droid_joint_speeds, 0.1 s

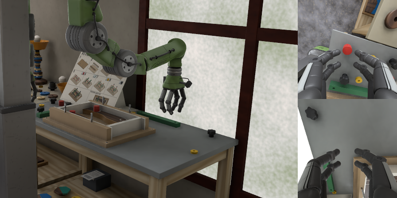R joints 0 3 42 57 135 127 -45, 540 -200 894, 0 0 -100, -100 0 0, 36, tips 18 -26 146, 18 26 147, -18 26 146, -18 -26 146. L joints 59 -16 48 62 142 114 -82, 278 525 828, 0 0 -100, 97 26 0, 35, tips 18 26 147, 18 -25 147, -18 -25 146, -18 25 146. Torso joints 795. Base. Camera -701 -1202 1333, 71 66 -24, 68 -73 4

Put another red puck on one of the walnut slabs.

[0.00, 0.01, -0.04, 0.00, 0.03, -0.05, 0.03, 0.71, 0.000, 0.000, 0.000, 0.000, 0.000, 0.000, 0.000, 0.000, 0.000, 0.000, 0.000, 0.000, 0.00, 0.08, -0.17, -0.05, 0.11, -0.21, 0.11, 0.72, 0.000, 0.000, 0.000, 0.000, 0.000, 0.000, 0.000, 0.000, 0.000, 0.000, 0.000, 0.000, 0.015, 0.000, 0.000, 0.00]
